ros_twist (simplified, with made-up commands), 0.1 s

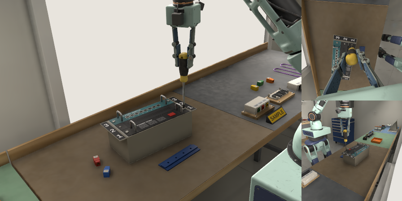R 551 -124 288, 0 1 -100, -95 -32 0, 31. Base. Camera -154 602 639, 70 -57 -44, -65 -76 -6

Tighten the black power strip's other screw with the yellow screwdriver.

twist: {linear: {x: -0.019, y: 0.001, z: -0.006}, angular: {x: 0.00, y: 0.00, z: -1.75}}
gripper: {position: 0.000}
cmd_vel: {linear: {x: 0.000, y: 0.000}, angular: {z: 0.00}}
